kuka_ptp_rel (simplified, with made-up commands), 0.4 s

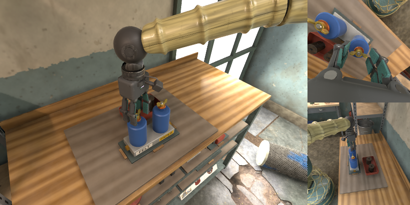R joints 134 9 64 95 -45 -73 32, 644 180 196, -1 0 -100, -59 81 1, 56. Torso joints 469. Camera 246 272 593, 71 -27 -65, -35 -94 1

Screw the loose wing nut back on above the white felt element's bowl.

PTP_REL {A1 -6.70, A2 2.49, A3 8.26, A4 -0.03, A5 -7.65, A6 -5.90, A7 -42.93}
